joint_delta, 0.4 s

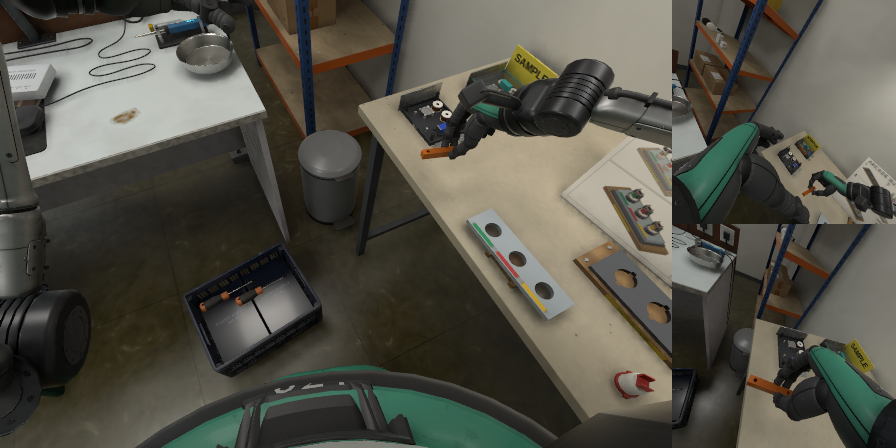R joints 47 77 -60 119 46 -49 62, 481 -274 98, 4 18 -98, 99 -11 2, 8, tips 15 36 124, 24 57 126, 7 59 125, -10 42 56, -22 42 51. L joints 37 13 -5 106 68 -80 47, 517 42 337, -20 -91 -36, -98 19 7, 96, tips 15 12 123, 21 -106 124, 4 -106 125, -13 -107 122, -28 -104 102. Torso joints 284. Base. Camera 106 -10 523, 50 -8 -86, -14 -99 1

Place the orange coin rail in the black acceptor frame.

R502442514470428420633492t501512496i498492497m499496498r500500500l501499501 B500500500
